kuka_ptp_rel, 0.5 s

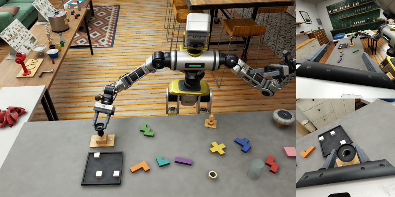R joints -7 50 31 108 -134 63 8, 468 -540 137, 80 -20 -56, -25 -97 0, 58. L joints 28 53 31 108 -45 90 -52, 333 295 405, 24 -97 -7, -88 -19 -43, 110. Torso joints 408. Base. Camera 1375 -178 1088, -77 -7 -64, -7 100 -3

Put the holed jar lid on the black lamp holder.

R: PTP_REL {A1 -0.83, A2 -1.69, A3 -0.97, A4 -1.47, A5 -0.96, A6 -2.81, A7 -1.32}
R: GRIP(45.2)
